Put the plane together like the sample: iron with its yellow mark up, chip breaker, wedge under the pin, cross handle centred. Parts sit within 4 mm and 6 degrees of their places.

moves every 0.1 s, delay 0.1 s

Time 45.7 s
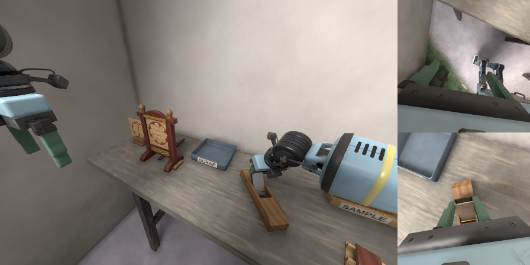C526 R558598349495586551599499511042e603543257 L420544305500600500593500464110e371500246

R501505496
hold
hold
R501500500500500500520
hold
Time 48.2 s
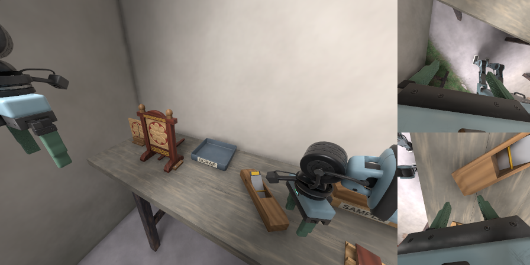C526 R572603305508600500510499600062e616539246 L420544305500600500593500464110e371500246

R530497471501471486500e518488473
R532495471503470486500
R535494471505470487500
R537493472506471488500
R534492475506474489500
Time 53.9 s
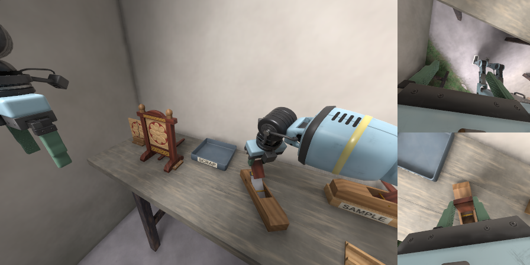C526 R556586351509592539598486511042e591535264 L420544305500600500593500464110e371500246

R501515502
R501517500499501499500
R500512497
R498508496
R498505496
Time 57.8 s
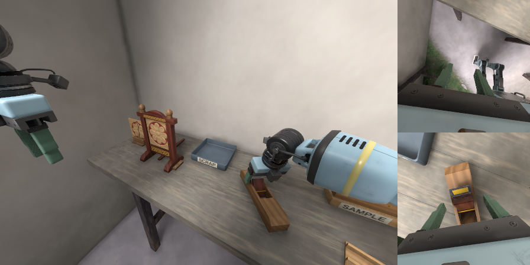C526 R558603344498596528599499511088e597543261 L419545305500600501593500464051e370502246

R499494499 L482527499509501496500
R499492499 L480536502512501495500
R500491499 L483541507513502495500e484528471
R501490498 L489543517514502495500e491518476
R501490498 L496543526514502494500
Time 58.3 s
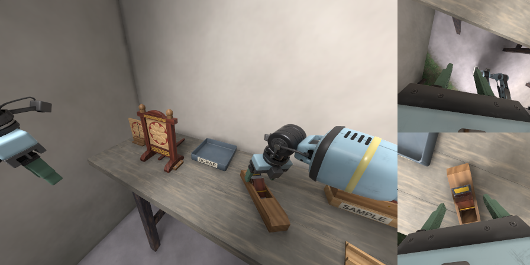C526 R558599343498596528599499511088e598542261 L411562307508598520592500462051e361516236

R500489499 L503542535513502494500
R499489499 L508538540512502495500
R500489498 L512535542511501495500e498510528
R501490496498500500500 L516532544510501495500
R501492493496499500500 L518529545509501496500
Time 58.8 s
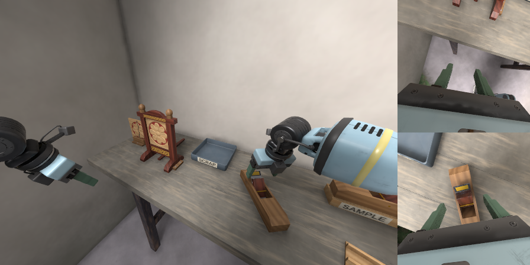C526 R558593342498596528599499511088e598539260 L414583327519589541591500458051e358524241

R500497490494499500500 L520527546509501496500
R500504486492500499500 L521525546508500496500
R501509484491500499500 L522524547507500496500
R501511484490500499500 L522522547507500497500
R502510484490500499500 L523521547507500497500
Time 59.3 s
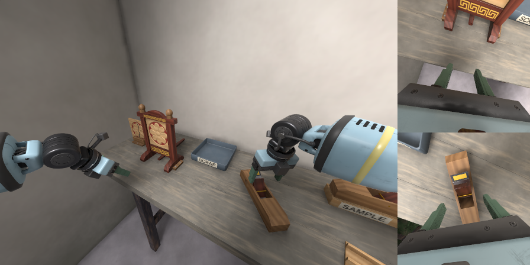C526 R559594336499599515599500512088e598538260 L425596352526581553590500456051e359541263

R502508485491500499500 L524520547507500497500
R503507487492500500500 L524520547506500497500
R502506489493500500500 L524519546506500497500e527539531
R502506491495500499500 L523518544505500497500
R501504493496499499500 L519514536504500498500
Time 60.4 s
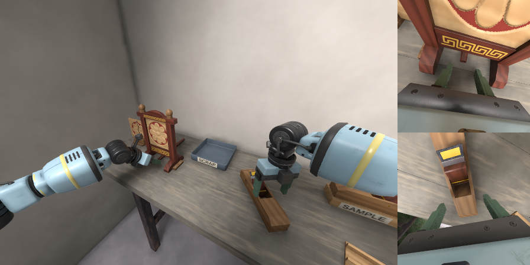C526 R560599327500600497599500512088e597540261 L442610385532570564589500455051e378573289

R500509500500499500500 L501500505
R500518500 L502501510
R500522500 L504503513
R500521500 L505503512500499500500
R500521500 L505504511
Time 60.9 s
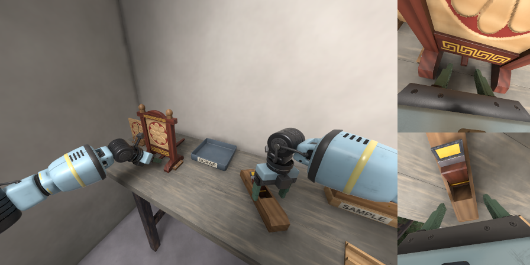C526 R560605327501600496599500513088e597543261 L443611389532570564589500455051e381575291

R500519500 L504504510
R500516500 L504503509
R500511500 L503502506
R500506500 L502502503
hold
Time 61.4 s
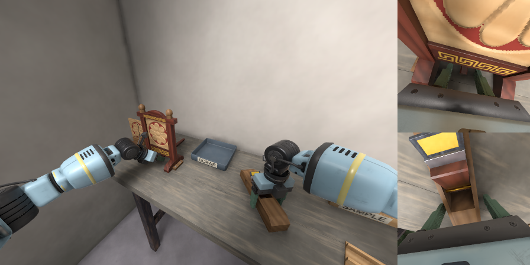C526 R560614327501600496599500513088e597548262 L445612394532570564590500456051e386577294

hold
hold
R500500500500500500460 L500500500500500500460
R500500500500500500460 L500500500500500500460
R500500500500500500460 L500500500500500500460
R500500500500500500460 L500500500500500500471
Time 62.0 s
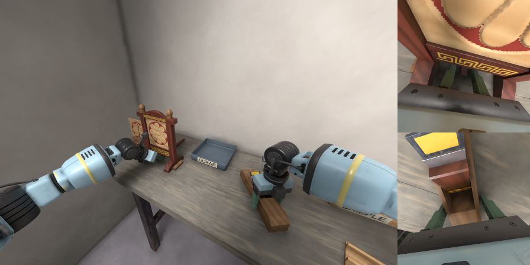C526 R560615327501600497599500513070e597548262 L446612394532570564590500456029e386577294

R500500500500500500490
R500500500500500500490
R500500500500500500490 L497499495
L492496485
L485494475500501500500
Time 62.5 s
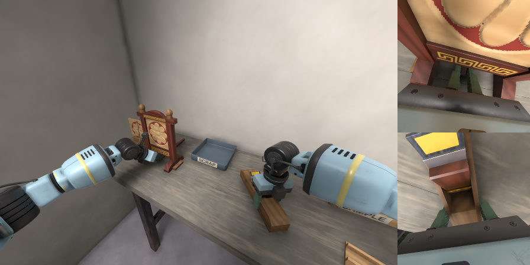C526 R560615326501600497599500513060e597548262 L445612393532570564590500456016e385577294

L479494469500504500500
L474496464500506500500
L469498461500508500500
L468499460500508499500
L468499462500508499500
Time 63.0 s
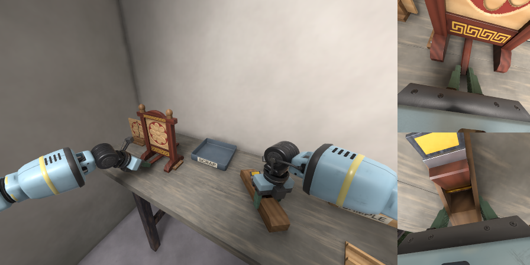C526 R560615327501600497599500513060e597548262 L434610376536570562586501449016e369565280

L471499465500508500500
L474499470500507500500
L476500472500506500500e493466479
L477500473500506500500e494473478
L477498473500506500500
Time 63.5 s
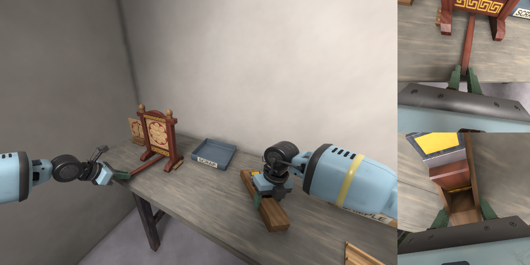C526 R560614326501600497599500513060e597548262 L418610356545570556577500437016e359539262

L477498473500506500500
L481491476499509500500
L490477481499515500500
L508469487500520500500
L533472494500522500500
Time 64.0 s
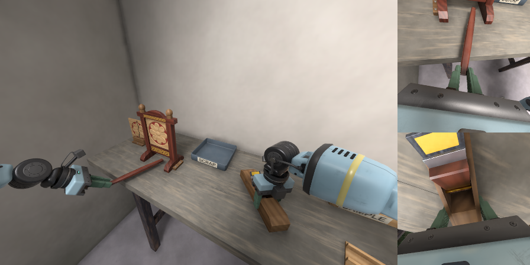C526 R560615327501600497599500513060e597548262 L409605344553570547566500425016e357535252

L551482499500521499500
L557493499500517499500
L558500498500513499500
L557504499501511499500
L557507499501511499500
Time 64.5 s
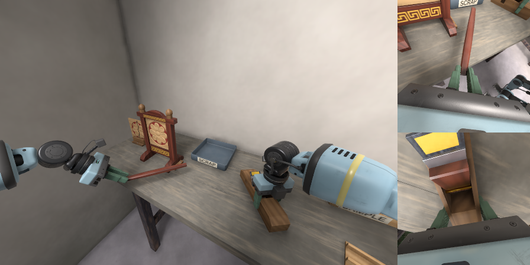C526 R560614327501600497599500513060e597548262 L434597342566570526537499407016e359544263

L556510498500510500500
L556512498500508500500
L555512498500507499500
L555513498500507499500e529527533
L554514498501507500500
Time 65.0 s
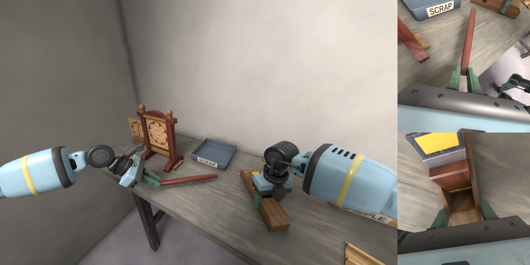C526 R560614326501600497599500513060e597548262 L464603342570570514521500402016e369561281

L549511499501506500500
L538507500500504499500
L524503501
L510501501
hold
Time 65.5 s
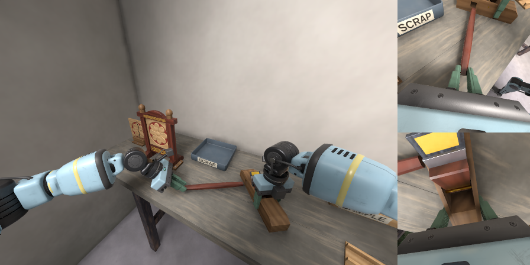C526 R560615327501600496599500513060e597548262 L487608342571570508512500401016e384572295

hold
L503497502
L506496503
L504497503
hold
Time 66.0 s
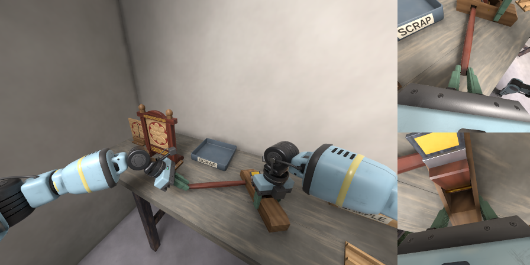C526 R560615327501600496599500513060e597548262 L489607343571570508512500401016e385572296

hold
hold
L502500501
L505500502
L510500502
L513499502
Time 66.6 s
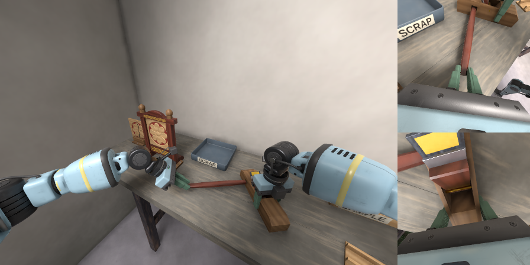C526 R560615327501600496599500512060e597548262 L490607344571570508512500401016e387573297

L511499501
hold
hold
L497500499
L490500498
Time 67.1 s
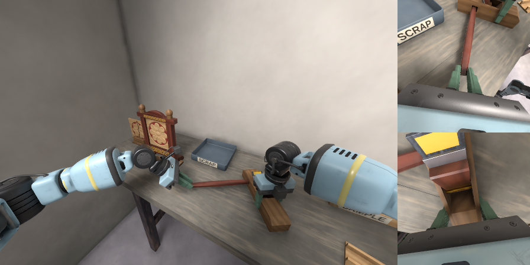C526 R562615327501600496600500509060e598548262 L492607345571570509512500401016e389573298

L486500498
L487499498
L495500499
L503500501
L505500501
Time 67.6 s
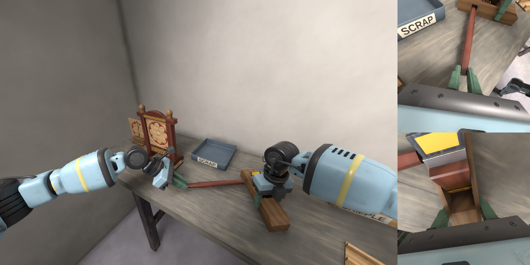C526 R561615327501600497599500512060e597548262 L487607344571570509512500401016e385572295

hold
hold
L503499499
L507499499
L512500500e508499507
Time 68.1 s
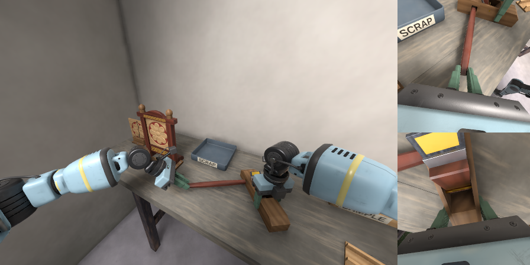C526 R560615327501600497599500512060e597548262 L490607344571570508512500401016e386573297

L514500501
L510499501
hold
hold
hold
L512501501
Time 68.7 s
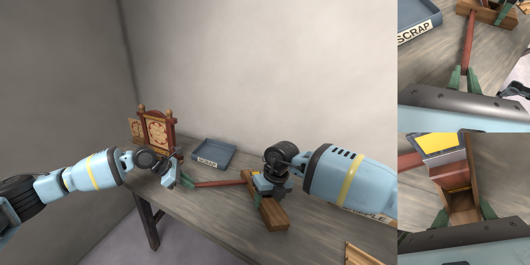C526 R560614326501600497599500512060e597548262 L494606344571570508512500401016e389573299

L525503502500500499500
L533503503501500498500
L535503503
L534502503
L532501503500500499500
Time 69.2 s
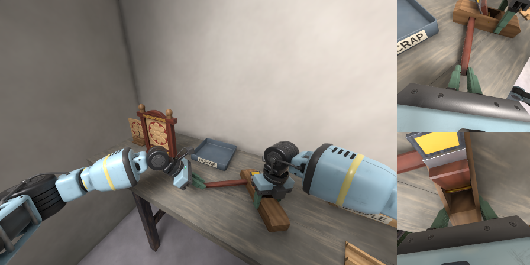C526 R560614326501600497599500512060e597548262 L506608345572569509512501401016e399577304

L530501503
L528500503
L526500503
L524500502
L520500502
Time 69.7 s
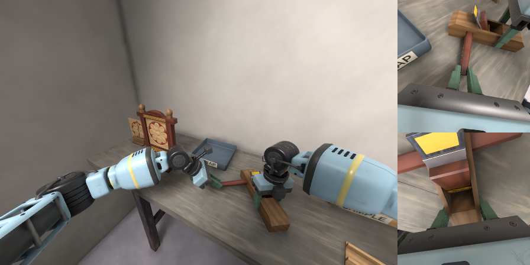C526 R560614326501600497599500512060e597548262 L522608347573568509512500401016e414579309

L516500501e512498503
L509500501
hold
hold
hold
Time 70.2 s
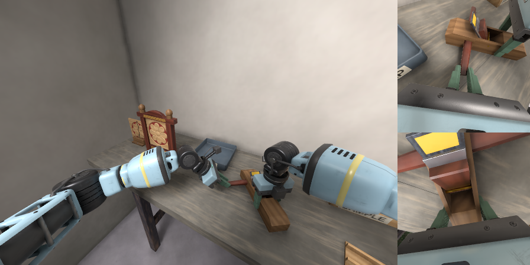C526 R560615327501600497599500512060e597548262 L529608348573568509512500401016e420579311

R500500500500500500516 L500501500501500500540
L500501500501500500540
L500500500500500500540
L500500500500500500535
hold
hold
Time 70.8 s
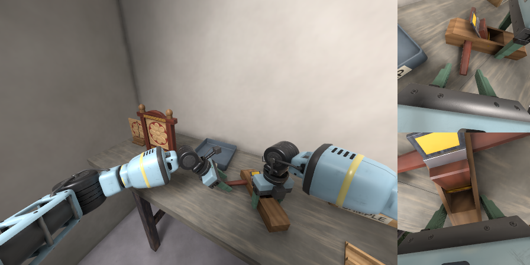C526 R560615327501600497599500512076e597548262 L529608348573568510512501401063e420579311

hold
hold
R500494500 L499497500
R500485500 L496491499
R500476500 L494485499
R500471499 L493482499
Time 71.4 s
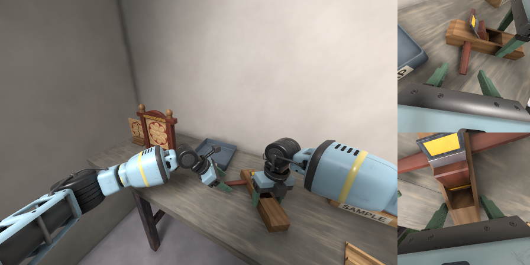C526 R560610327501600497599500512076e597547262 L528606348573568510512501401070e419578311

R499469491e507480493 L492479500
R498470477e515478488 L492476499
R497473465 L495473499
R497475460 L498469500499500500500
R497476460 L500469500
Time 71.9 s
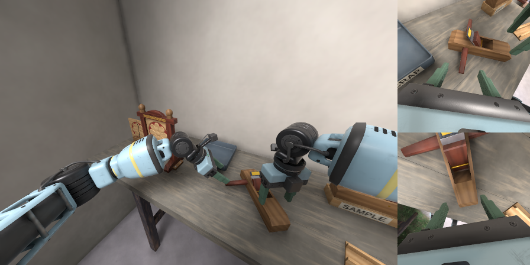C526 R559595316501600497599499512076e603537256 L525593348573568510512501401070e416573312

R497477460 L500471501
R497480464 L500476500e503486504
R498485472 L500482500e501488503
R499490483 L500489501
R499496493 L500496501
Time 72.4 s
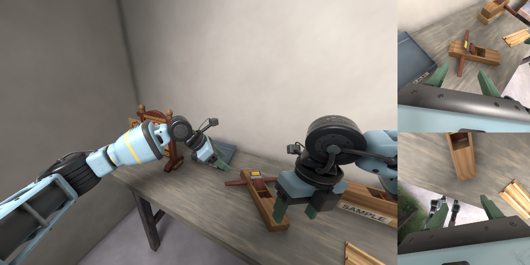C526 R558584298501600497599499512076e613530246 L525580348573568509512500401070e417566314

hold
hold
hold
hold
R501505513500500500508 L501508500500500500475
R502511528 L503516500
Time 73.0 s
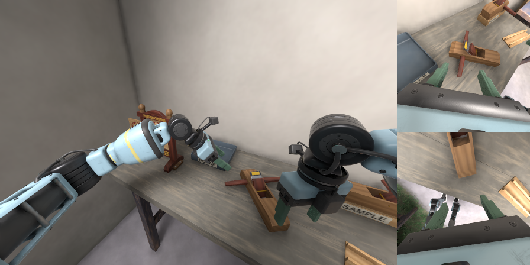C526 R558584299501600497599500512078e613530247 L525581348573568509512500401064e417566314

R503517540 L505525501499500501500
R503520547 L505530501
R504523548500500500500e473514526 L506533501500500501500
R503526543e474513523 L506533501500500501500
R503531531 L506529500500500501500
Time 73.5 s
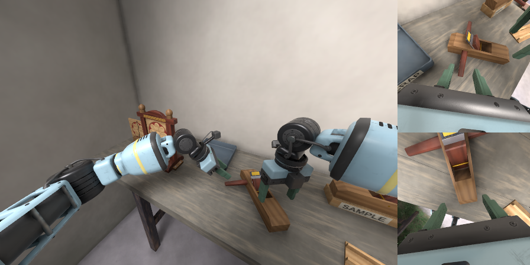C526 R560594320500600496599500512084e603536256 L528595348572569508512500401045e419572313

R502535518 L505526500500500501500
R501534509 L506519500
R501532503 L505517500
R500525500 L504513501
R500517500 L503509501
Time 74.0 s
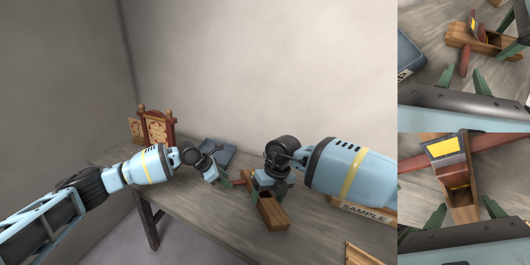C526 R560611327501600496599500512084e597545262 L530606348571570508512500401045e422577312

R499508500 L502504500
hold
R500500500
hold
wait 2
R500500499500500500460 L500500500500500500460
